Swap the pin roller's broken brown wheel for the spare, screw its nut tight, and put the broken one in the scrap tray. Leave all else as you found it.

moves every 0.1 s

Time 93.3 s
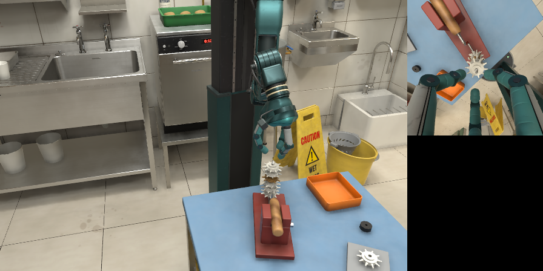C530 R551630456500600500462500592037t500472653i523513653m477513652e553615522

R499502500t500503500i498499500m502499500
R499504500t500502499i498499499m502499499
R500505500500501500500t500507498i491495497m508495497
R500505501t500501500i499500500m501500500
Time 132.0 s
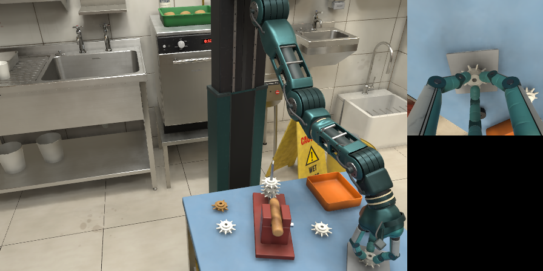C530 R603673399500600500446500584020t500482652i515509653m483510653e575606476

R500497500e501494500
R500490500e501487500
R501481500e501482500
R500474501e500481501
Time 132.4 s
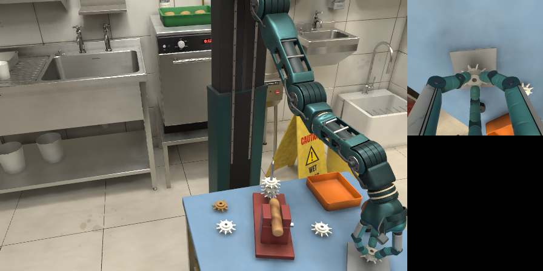C530 R604667399500600500446500584020t500482652i515509653m483510653e575601476

R500474501e500479501
R500476500e500478500
R500479500e501478499
R500480499e501478499
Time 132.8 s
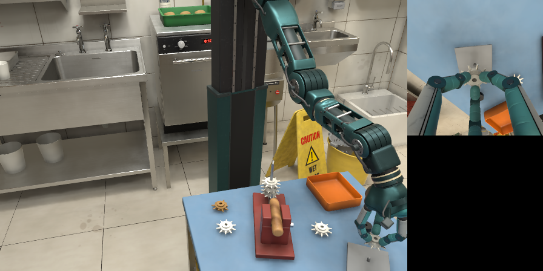C530 R603656399500600500446500584020t500482652i515509653m483510653e575592477

R500484500e501478499
R500491500e501484499
hold
hold
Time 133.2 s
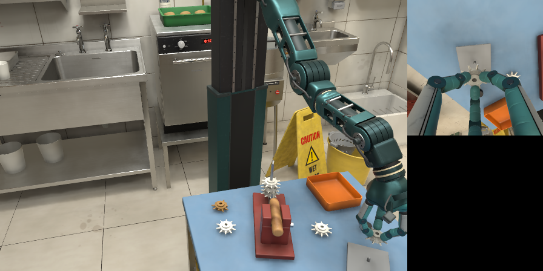C530 R603653399500600500446500584020t500482652i515509653m483510653e575585476

hold
hold
R495495506496500499500
R489489512492500498500
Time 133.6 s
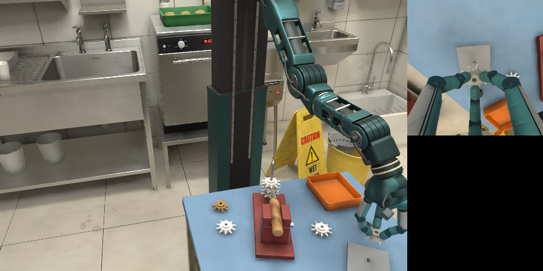C530 R602652400501600496446504584020t500482652i515509653m483510653e574589479

R484485519489501497500
R481482522487501497500
R477480526485500496500
R474477529484500496500
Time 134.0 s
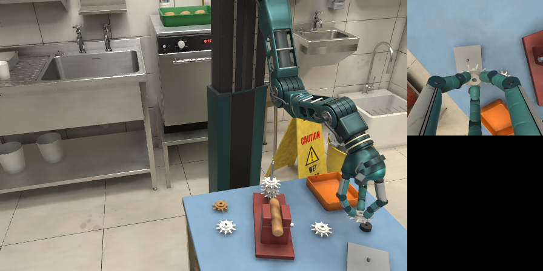C530 R594644410506597475447525581020t500482652i515509653m483510653e566605498

R470476533485501497500
R468476535488501498500
R467478536493501500500
R466480537498501501500
